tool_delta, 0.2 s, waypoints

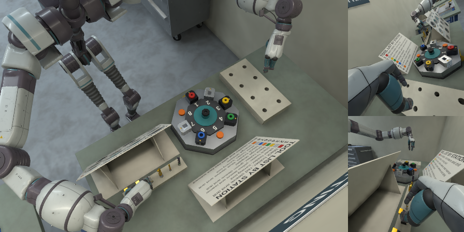R -220 1035 219, -20 88 43, 86 -5 51, 12, tips 21 35 153, 23 80 155, 8 54 93. L 367 931 738, 0 100 -1, 25 1 97, 24, tips 22 -27 153, 22 -89 155, 8 -54 92. Base. Camera 1164, -6 89 46, 100 7 0

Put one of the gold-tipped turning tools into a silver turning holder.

R495499510500499500501t500500500i500501500m500500500 Lt500500500i500500500m500500500 B500500500
